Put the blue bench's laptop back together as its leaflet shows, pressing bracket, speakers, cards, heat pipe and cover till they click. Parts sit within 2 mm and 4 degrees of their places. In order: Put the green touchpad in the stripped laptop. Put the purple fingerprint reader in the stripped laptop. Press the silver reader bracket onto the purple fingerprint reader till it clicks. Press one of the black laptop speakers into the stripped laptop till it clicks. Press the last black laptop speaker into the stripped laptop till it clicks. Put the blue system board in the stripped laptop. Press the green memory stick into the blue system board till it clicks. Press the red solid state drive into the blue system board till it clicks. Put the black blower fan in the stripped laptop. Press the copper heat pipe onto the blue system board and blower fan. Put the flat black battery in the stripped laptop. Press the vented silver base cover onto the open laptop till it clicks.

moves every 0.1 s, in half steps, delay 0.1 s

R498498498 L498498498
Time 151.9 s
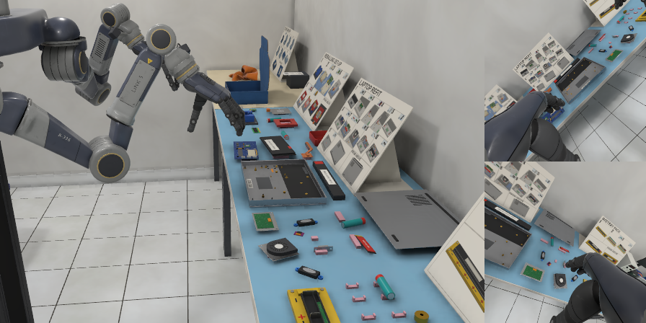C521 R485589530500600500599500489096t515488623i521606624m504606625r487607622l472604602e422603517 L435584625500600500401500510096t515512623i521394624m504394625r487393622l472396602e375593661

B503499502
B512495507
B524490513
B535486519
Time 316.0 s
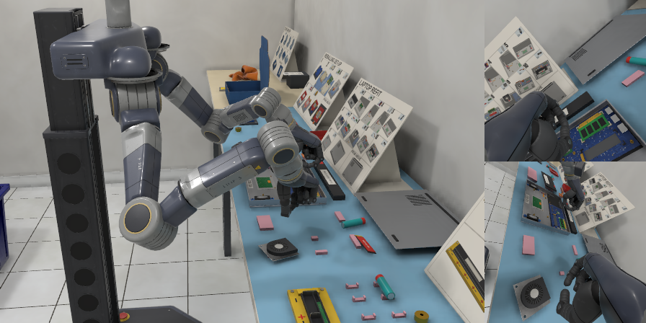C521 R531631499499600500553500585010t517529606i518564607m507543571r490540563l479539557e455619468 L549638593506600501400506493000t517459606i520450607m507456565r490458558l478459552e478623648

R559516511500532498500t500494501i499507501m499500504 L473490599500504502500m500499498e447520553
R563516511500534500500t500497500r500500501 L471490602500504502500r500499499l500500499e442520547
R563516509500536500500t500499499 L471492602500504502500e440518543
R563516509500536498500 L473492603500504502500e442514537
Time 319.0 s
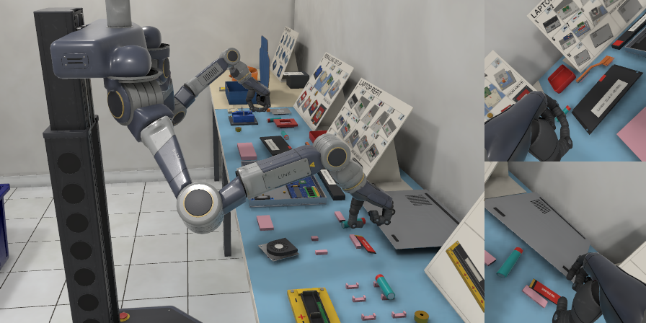C521 R576644506500600500598500519019t517524606i517571608m506543574r490540566l479539559e479616478 L518628709500600500400500508000t517459606i520450607m507455563r490457556l478458551e436619684

R498500498
hold
R494504498
R488514499
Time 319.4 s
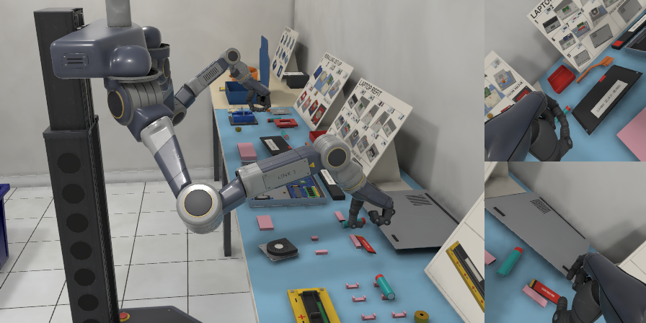C521 R576644506500600500598500519019t517524606i517571608m506543574r490540566l479539559e479616478 L518628709500600500400500508000t517459606i520450607m507455563r490457556l478458551e436619684

R482526499500500496500
R476536499502500494500e464530502
R476540499502500494500e462530504
R482540499502498496500e470524507
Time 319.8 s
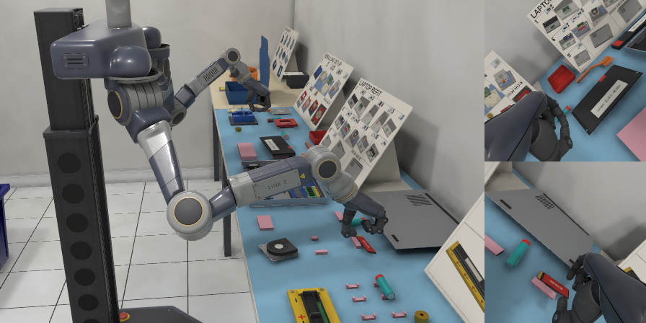C521 R571651506503600501598497519019t517524606i517571608m506543574r490540566l479539559e473620479 L518628709500600500400500508000t517459606i520450607m507455563r490457556l478458551e436619684

R490532498
R496524498500500498500
R498514500
hold
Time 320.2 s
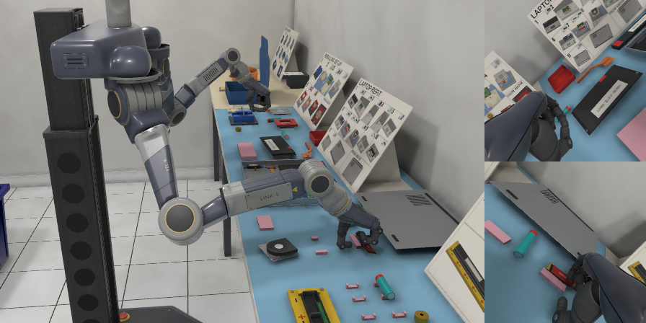C521 R570657505506600501598494520019t517524606i517570607m506543574r490540566l479539559e468625480 L518628709500600500400500508000t517459606i520450607m507455563r490457556l478458551e436619684

R498504498
R502506494
R504508490
R505508486
